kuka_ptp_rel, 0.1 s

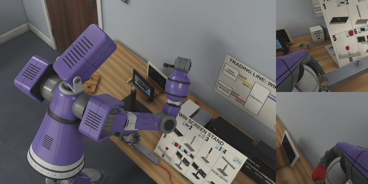R joints 73 39 -8 97 48 -103 3, 561 -317 1102, 0 0 -100, 98 20 0, 30, tips 15 25 124, 23 71 125, 7 70 125, -10 43 56. L joints 42 -9 -91 108 -15 -92 87, 201 -262 861, -8 -37 -93, -98 20 0, 26, tips 16 -27 124, 21 -68 125, 4 -68 125, -13 -67 122. Torso joints 457. Base. Camera -533 -695 2320, 55 32 -77, 54 -84 3

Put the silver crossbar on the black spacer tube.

R: GRIP(15.2)
L: PTP_REL {A1 0.02, A2 -0.32, A3 0.23, A4 0.42, A5 0.06, A6 -0.66, A7 -0.39}
L: GRIP(10.9)
L: SET_thumb({thumb_x -0.1, thumb_y 1.1, thumb_z 1.0})
L: SET_index({index_x -0.1, index_y -0.9, index_z 0.5})
